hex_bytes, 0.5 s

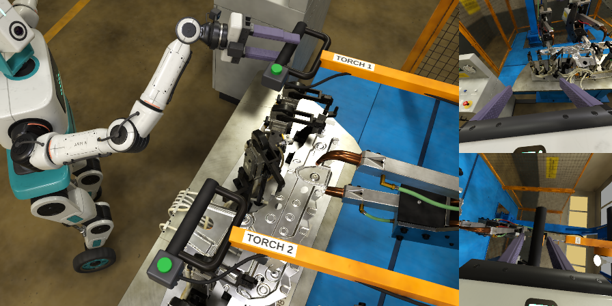R 188 764 766, 99 16 -2, 16 -98 -6, 60. L -343 853 1175, 77 60 -21, -30 5 -95, 128. Camera 2230, 4 86 51, 100 -5 0

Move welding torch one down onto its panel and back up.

7FA7D68AC8057FD800FFF800800800800800800000
